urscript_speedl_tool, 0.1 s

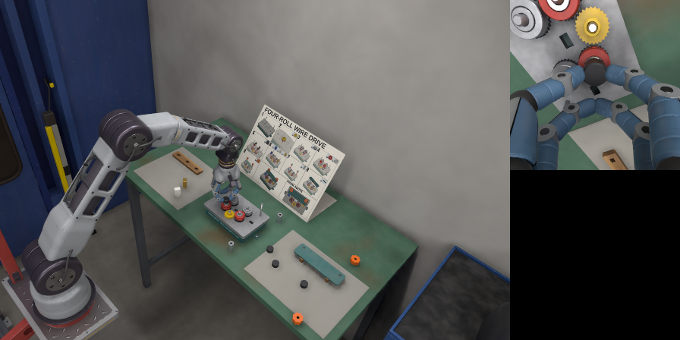R -19 1057 1081, 0 100 0, -94 0 -35, 18, tips 19 -16 146, 18 17 146, -18 5 142, -18 -5 143. Base. Camera 1156, 6 65 76, 100 -9 0

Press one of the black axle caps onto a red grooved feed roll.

speedl(in_tool([0.005, -0.002, 0.023, 0.00, 0.00, 0.00]), a=5)
rq_move(249)
set_thumb([0.000, 0.000, 0.000])
set_index([0.000, 0.000, 0.000])
set_middle([0.000, 0.000, 0.000])
set_ring([0.000, 0.000, 0.000])
set_base([0.000, 0.000, 0.00])
